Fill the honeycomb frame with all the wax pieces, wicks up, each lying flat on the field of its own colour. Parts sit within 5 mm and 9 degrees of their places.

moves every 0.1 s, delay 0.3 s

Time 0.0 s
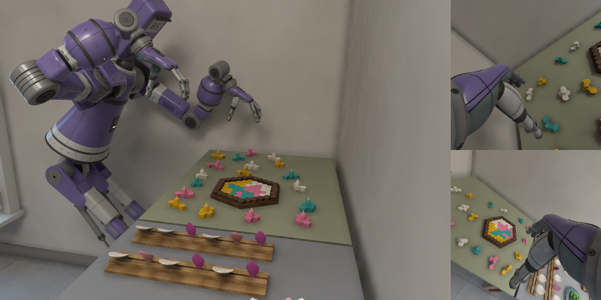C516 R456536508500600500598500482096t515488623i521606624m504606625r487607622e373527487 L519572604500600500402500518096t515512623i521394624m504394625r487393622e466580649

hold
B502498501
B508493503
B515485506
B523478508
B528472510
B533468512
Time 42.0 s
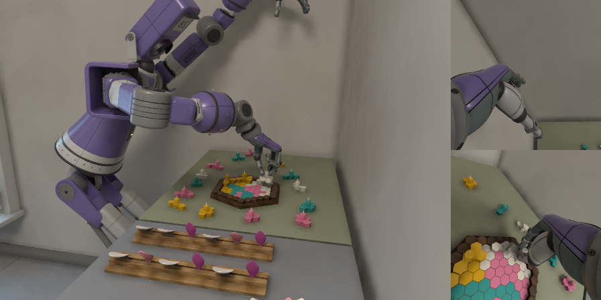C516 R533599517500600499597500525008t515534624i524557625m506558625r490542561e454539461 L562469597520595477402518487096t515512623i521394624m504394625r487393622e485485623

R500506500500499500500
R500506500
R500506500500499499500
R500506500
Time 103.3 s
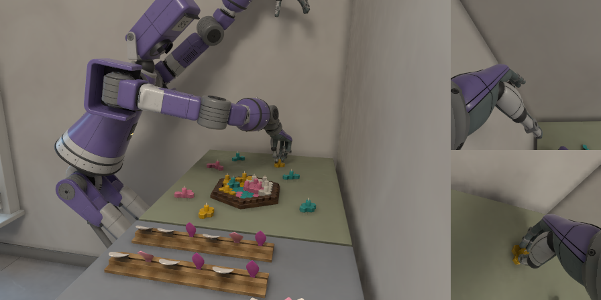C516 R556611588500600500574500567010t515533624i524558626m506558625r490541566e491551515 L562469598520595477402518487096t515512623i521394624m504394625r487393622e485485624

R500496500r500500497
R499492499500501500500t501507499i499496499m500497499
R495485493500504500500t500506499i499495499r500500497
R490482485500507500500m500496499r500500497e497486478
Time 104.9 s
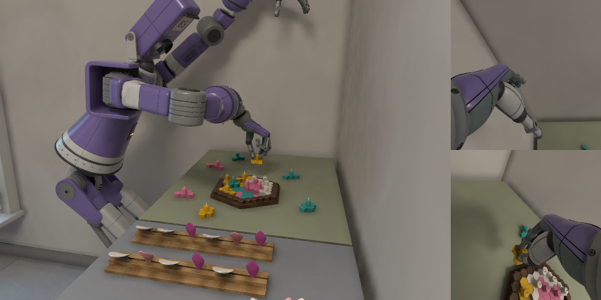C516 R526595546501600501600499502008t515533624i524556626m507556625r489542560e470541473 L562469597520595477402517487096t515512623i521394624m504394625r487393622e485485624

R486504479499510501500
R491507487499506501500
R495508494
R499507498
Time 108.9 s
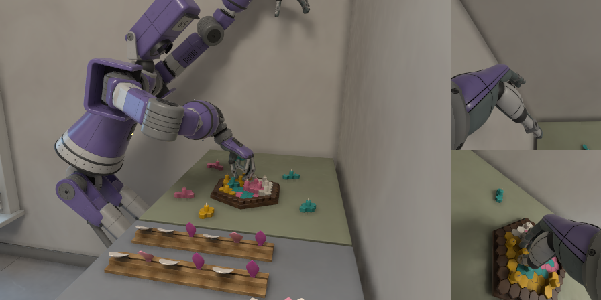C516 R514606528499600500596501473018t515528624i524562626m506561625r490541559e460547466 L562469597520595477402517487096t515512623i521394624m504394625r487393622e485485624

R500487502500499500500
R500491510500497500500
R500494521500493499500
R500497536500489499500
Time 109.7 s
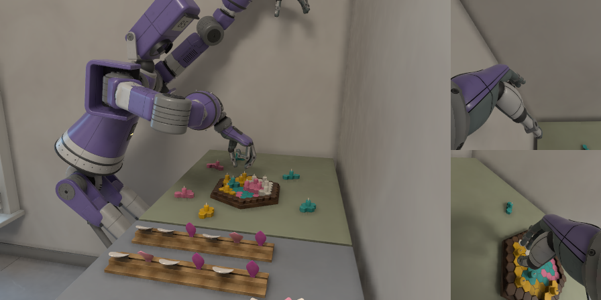C516 R514599542500600500599500488022t515528624i524566625m506565626r490541565e468544472 L562468597520595477402518487096t515512623i521394624m504394625r487393622e485485624

R500500567500479500500e530502545
R500500566501479500500e525503545
R500500567501479500500e523500547
R500500565501480500500
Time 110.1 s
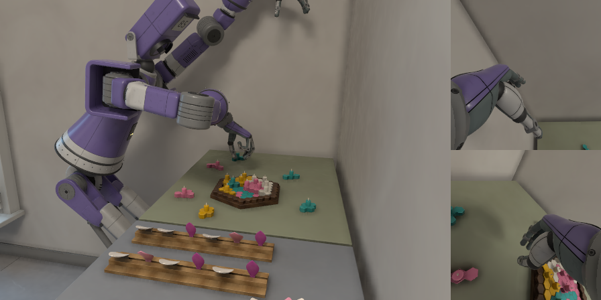C516 R514599569500600499599500517022t515528624i524566625m506565626r490541565e482544489 L562469598520595477402517487096t515512623i521394624m504394625r487393622e485485624

R500500564501480500500
R500503555501483500500
R500508544501486500500e506503534
R500512529501490499500
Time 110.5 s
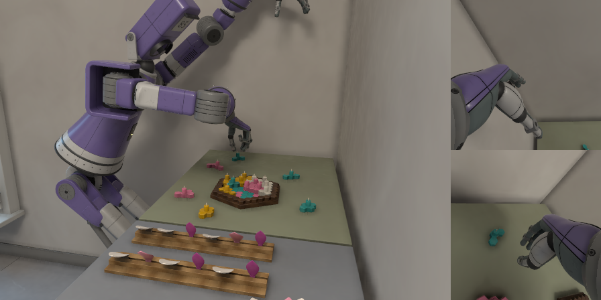C516 R515599596499600500589501545022t515528624i524566625m506565626r490541565e491545509 L562468597520595477402517487096t515512623i521394624m504394625r487393622e485485623

R501513517501494499500
R500512508
R500507503
hold
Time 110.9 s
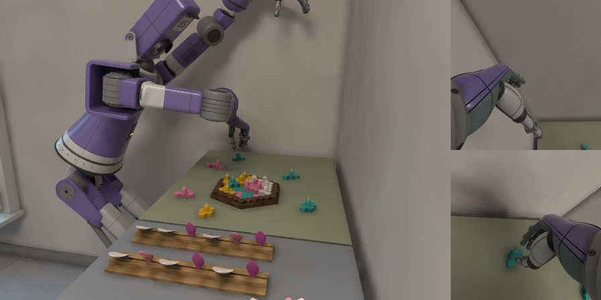C516 R515603610500600500581500558022t515528624i524566625m506565626r490541565e492547520 L562469598520595477402517487096t515512623i521394624m504394625r487393622e485485624

hold
hold
R500508499t500503500i500498500m500497500
R500515498t500506500i500495500m500495500
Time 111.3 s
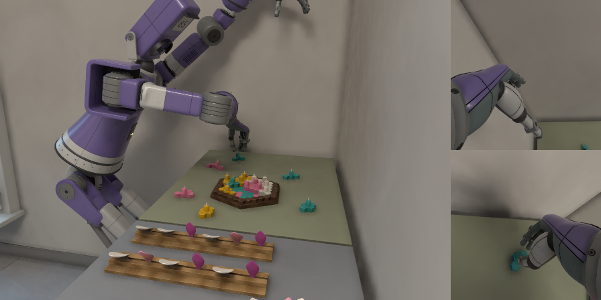C516 R515605611500600500581500559022t515528624i524566625m506565626r490541565e492548521 L562469598520595477402517487096t515512623i521394624m504394625r487393622e485485624

R500515498m500494500
R500509500t500505500i500495500m500494500
R500504500t500505500i500495500m500494500
R500501500t500505500i500495500m500494500
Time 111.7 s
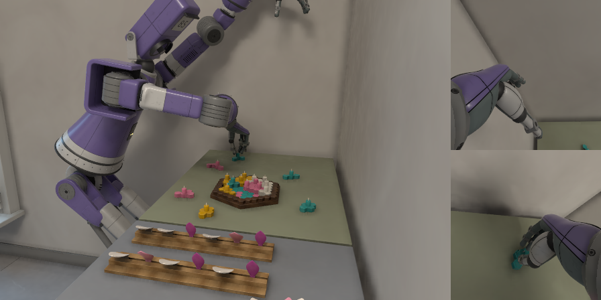C516 R515609611500600500581500559015t515532625i524562625m506561626r490541565e492550521 L562469597520595477402518487096t515512623i521394624m504394625r487393622e485485624

Rt500502499i499499500m500499499
R500500500t500506498i499498499m500498498r501500499
R500497500r500500497
R500492499499499500500t501507498i499496499m500496499r500500497
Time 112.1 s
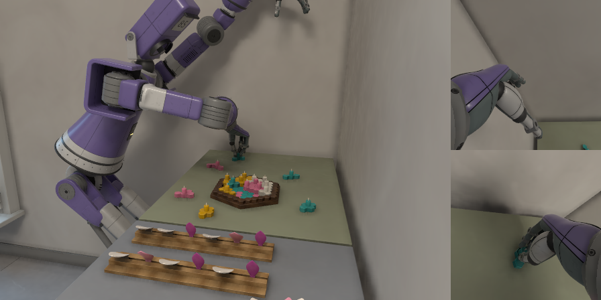C516 R515610611500600500581500559008t515535625i524559626m506556626r490541565e491552520 L562469597520595477402518487096t515512623i521394624m504394625r487393622e485485624

R500486492499496500500r500500497
R500482483500492500500r500500497
R500478471500487500500e497479465
R500476461500482500500e492475453
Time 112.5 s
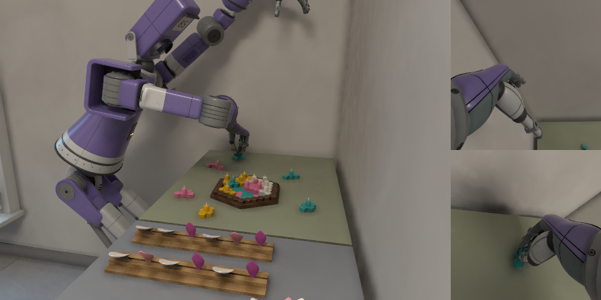C516 R515607609500600499580500561007t515535624i524559626m506556626r490541562e492550519 L562469598520595477402517487096t515512623i521394624m504394625r487393622e485485624

R499478450500477501500r500501499e485475445
R499483443500474501500
R499489441500473501500
R500492439500472500500
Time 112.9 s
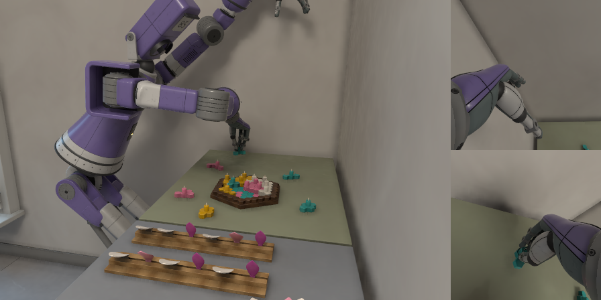C516 R514598594500600500562500578007t515535624i524559626m506556626r490541560e488541500 L562468598520595477402518487096t515512623i521394624m504394625r487393622e485485623

R500497441500473501500
R500499440500473501500
R500500440500472501500
R499501440500471501500e478508479
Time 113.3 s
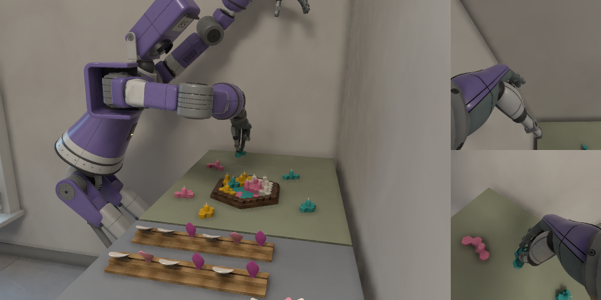C516 R514595569500600500528500596007t515535624i524559626m506556626r490542559e476538480 L562468597520595477402518487096t515512623i521394624m504394625r487393622e485485623

R499501439500471501500e482505484
R499501439500472500500e486502488
R499501443499473501500e492501493
R499500446499475501500e495500496
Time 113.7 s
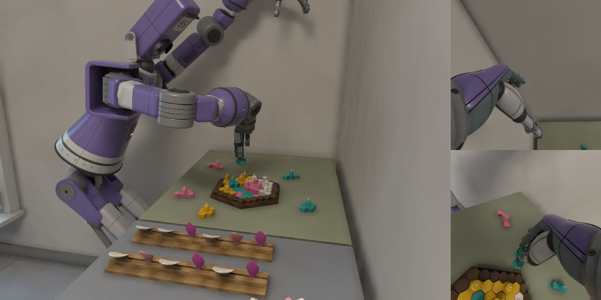C516 R513594544500600500488500599007t515535624i524559626m506556626r490542559e466541470 L562468598520595477402518487096t515512623i521394624m504394625r487393622e485485624

R499500454499479501500e498499498
R499501463499483501500
R500504475499488501500
R500507485499492500500
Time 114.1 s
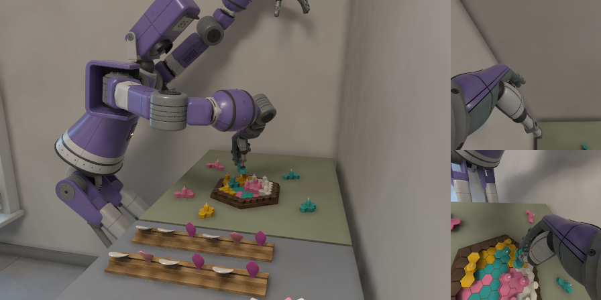C516 R512594523500600501455499590007t515535624i524559626m506556626r490542559e463541468 L562468597520595477402518487096t515512623i521394624m504394625r487393622e485485624

R500508493499496500500t499506498
R500507497
R500506499
R500504500
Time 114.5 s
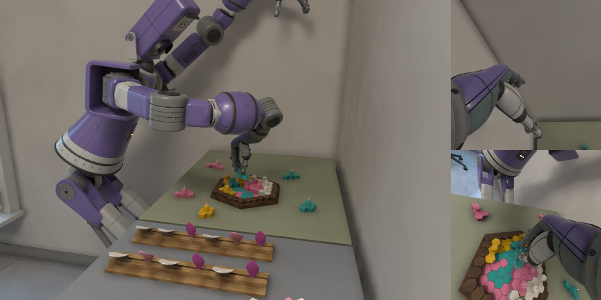C516 R512597515500600500444500583007t515535624i524559626m506556626r490542559e463542468 L562469597520595477402518487096t515512623i521394624m504394625r487393622e485485623

R500502500
hold
hold
hold
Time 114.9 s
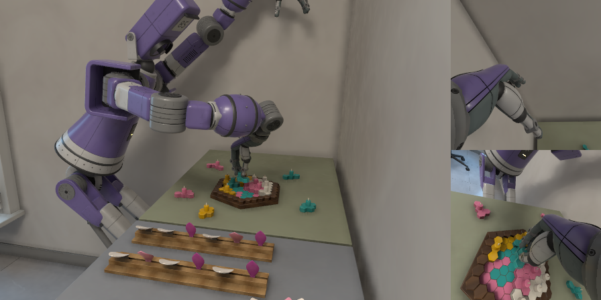C516 R512598515500600500444500583007t514535624i524558626m506556626r490542559e463543468 L562469597520595477402518487096t515512623i521394624m504394625r487393622e485485623

R500501500
R500504500500501501500
R500506500501501501500
R501506500501501501500
R501506500501501501500t501506499m500496498
R501506500501501501500
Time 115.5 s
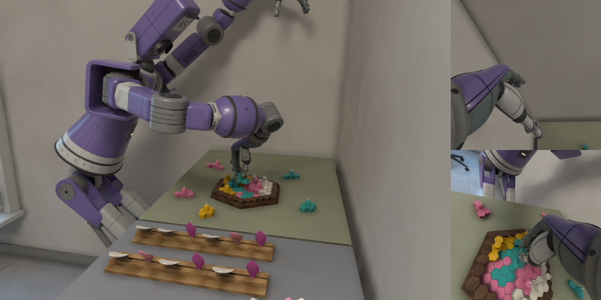C516 R512600515499600500445499583007t514535624i524558626m506556626r490542559e464544468 L562469597520595477402518487096t515512623i521394624m504394625r487393622e485485623

R500506500501501501500
R500506500
R500506500
R501505500
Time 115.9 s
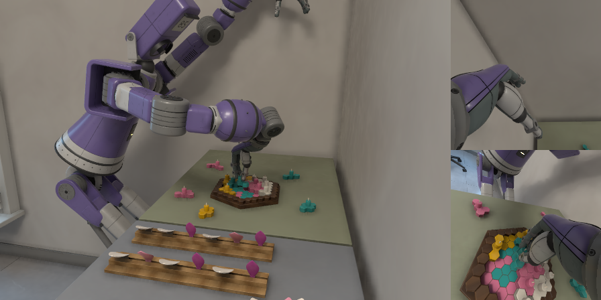C516 R513602515497600502446497584007t515535625i524558626m506556626r490542559e464545469 L562469597520595477402518487096t515512623i521394624m504394625r487393622e485485623

R501505500
R500506501
R500506501
R500505501
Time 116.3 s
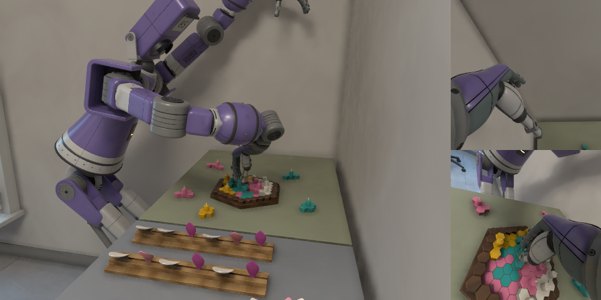C516 R513605515497600502446497584007t515535625i524558626m506556626r490542559e464546469 L562469597520595477402518487096t515512623i521394624m504394625r487393622e485485623

hold
R500502500
hold
hold
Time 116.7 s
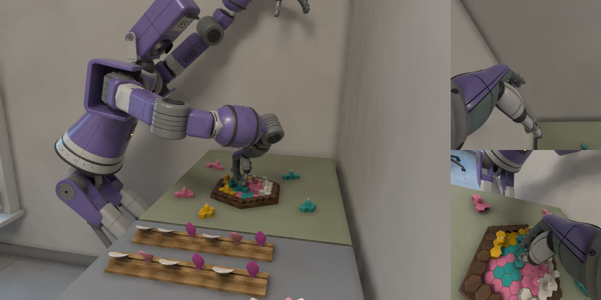C516 R513607515497600502446497584007t515535625i524558626m506556626r490542559e464547469 L562469597520595477402518487096t515512623i521394624m504394625r487393622e485485623

Rm500497499
R500501500t500502499i500499499m500499499
Rt500499500i500501500m500501500
Ri500501500m500501500
Rt500498500i500502500m500502500
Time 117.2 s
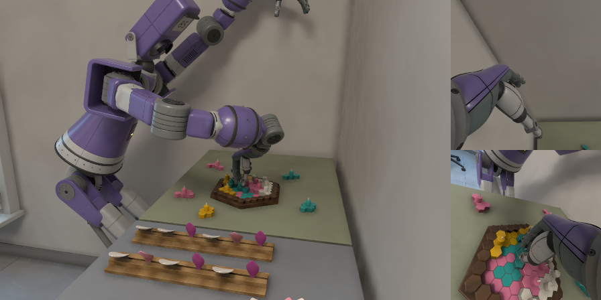C516 R513607515497600502446497584007t515535625i524558626m506556626r490542559e464547469 L562469598520595477402518487096t515512623i521394624m504394625r487393622e485485623

Rt500497500i500502500m500503500
R500497500t500496500i500505500m500505500
R500493500t500495500i500505500m500508500r500499503
R500489500m500506500r500499505e498493498
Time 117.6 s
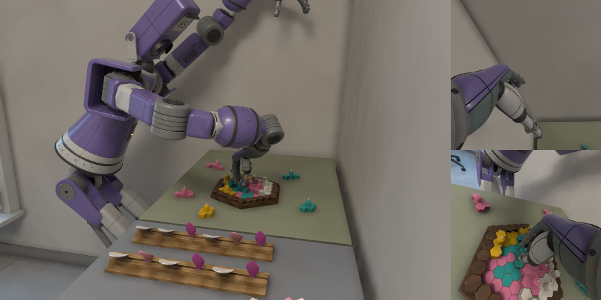C516 R513607515497600502446497584011t515533625i524560626m506558626r490542559e464547469 L562469597520595477402518487096t515512623i521394624m504394625r487393622e485485623

R500486500r500499505e499491498
R500485500499500499500
R501487501499501499500r500500502
R508491506499505499500
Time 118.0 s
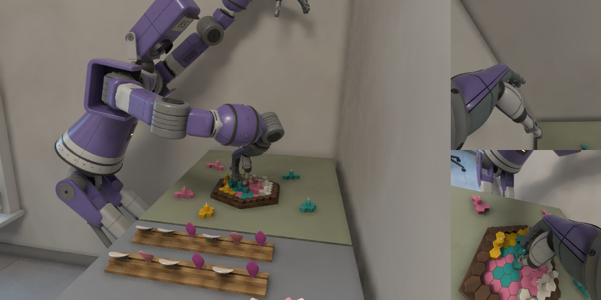C516 R513604515498600502446497584022t514528625i524566626m506565626r490541563e464545469 L562468597520595477402518487096t515512623i521394624m504394625r487393622e485485624

R515495512499510499500
R524498520499517499500t500501500
R532499526499522499500
R540500532500527499500e518499517
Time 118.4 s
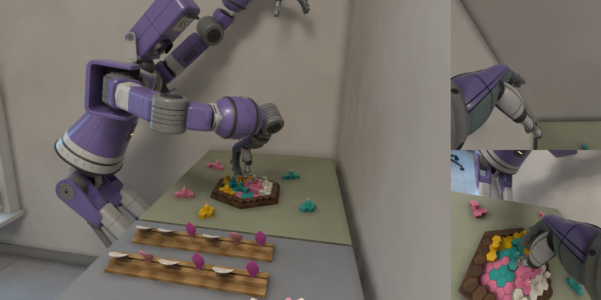C516 R515599517499600501450499587023t515528625i524566626m506566626r490541566e465543469 L562468597520595477402518487096t515512623i521394624m504394625r487393622e485485623

R544500534500530499500e520498520
R547500536500532500500e520498523
R547500537500532499500e521498525
R546500537500532499500e521497527
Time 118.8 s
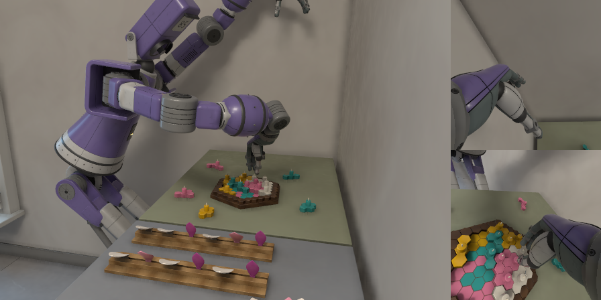C516 R529599528500600500482500598022t515529625i524566626m506566626r490541566e473543476 L562468597520595477402518487096t515512623i521394624m504394625r487393622e485485624

R544500535500531499500e519496528
R538503530500527499500e517497527
R530508524500521499500e513499524
R521512516500514499500e508502518
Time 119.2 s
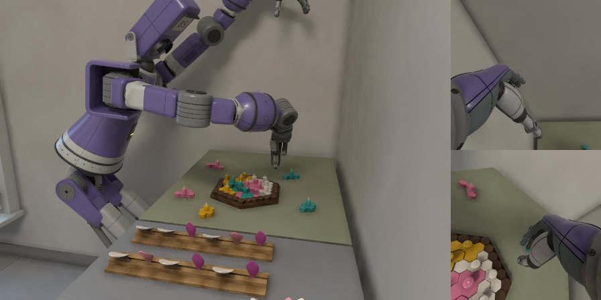C516 R549599543499600500528501596022t515529625i524566626m506566626r490541566e482542488 L562469597520595477402518487096t515512623i521394624m504394625r487393622e485485624

R514513510500509498500
R506512504500505499500
R502508501
hold
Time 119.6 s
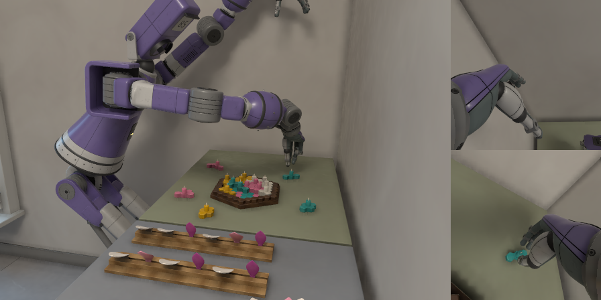C516 R560602552499600500552501585022t515529625i524566626m506566626r490541566e486543497 L562469598520595477402518487096t515512623i521394624m504394625r487393622e485485624

R500501500
hold
hold
R500508500t500506500i500494500m500494500
